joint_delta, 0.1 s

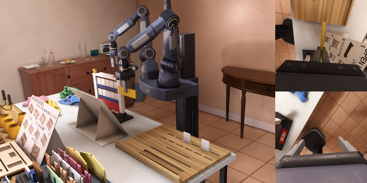R joints 3 -6 -30 120 -24 56 10, 269 -411 297, 0 0 -100, -52 -85 0, 110. L joints 34 18 32 110 145 -59 126, 405 293 274, 0 0 -100, 94 34 0, 5. Torso joints 587. Base. Camera 865 1778 737, -32 -90 -29, -93 35 -7

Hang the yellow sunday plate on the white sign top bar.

R500501499501501498499500 L441523541473495450585495 T501 B500500500
